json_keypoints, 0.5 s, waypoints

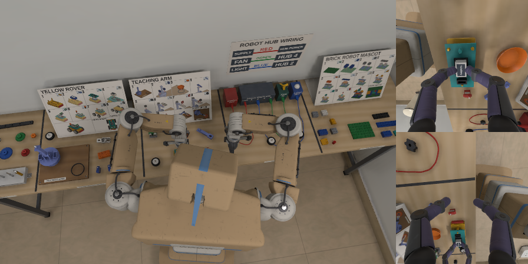R 363 -139 125, 0 -1 -100, -100 -7 0, 45, tips 0 -31 146, 0 31 146. L 352 100 70, -2 -4 -100, 98 19 -3, 14, tips 0 14 144, 0 -17 146. Base. Camera -168 -1 1437, 42 2 -91, 6 -100 1
{"right": {"points": [363.0, -137.4, 244.9, 395.0, -136.3, 124.8, 330.1, -141.0, 125.1], "thumb": [0.0, -31.1, 146.0], "index": [0.0, 30.6, 146.5]}, "left": {"points": [354.5, 105.8, 189.7, 368.4, 103.7, 69.3, 334.6, 97.2, 70.4], "thumb": [0.0, 14.0, 144.4], "index": [0.0, -17.0, 145.5]}, "base": [0.0, 0.0, 0.000]}

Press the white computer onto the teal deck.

{"right": {"points": [362.7, -137.5, 245.0, 394.7, -136.3, 124.9, 329.7, -140.9, 125.2], "index": [0.0, 30.8, 146.9]}, "left": {"points": [354.1, 105.5, 197.7, 373.4, 104.4, 77.2, 329.0, 95.8, 78.6], "thumb": [0.0, 23.1, 145.1], "index": [0.0, -24.8, 146.2]}}
